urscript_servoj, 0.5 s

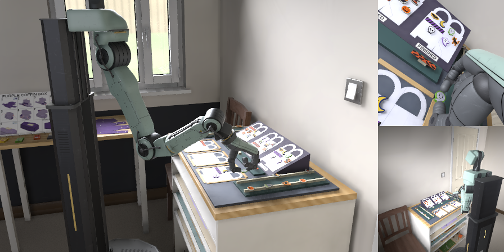R joints 30 20 104 27 -95 -38, 614 -184 39, 3 0 -100, 96 29 3, 10, tips 22 35 129, 23 76 131, 8 53 83, -13 50 73. Torso joints 601. Base. Camera 495 -1429 619, -7 95 -30, 100 7 -2
servoj([0.5203, 0.3509, 1.8149, 0.4681, -1.6542, -0.6588])
rq_move(232)
set_thumb([0.022, 0.035, 0.129])
set_index([0.023, 0.076, 0.131])
set_middle([0.008, 0.053, 0.083])
set_ring([-0.013, 0.050, 0.073])
set_torso([0.601])
set_base([0.000, 0.000, 0.0000])

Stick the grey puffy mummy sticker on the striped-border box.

servoj([0.5254, 0.1977, 2.0040, 0.4637, -1.7095, -0.6398])
rq_move(240)
set_thumb([0.022, 0.037, 0.128])
set_index([0.024, 0.073, 0.130])
set_middle([0.008, 0.053, 0.082])
set_ring([-0.013, 0.050, 0.074])
set_base([0.000, 0.000, 0.0001])
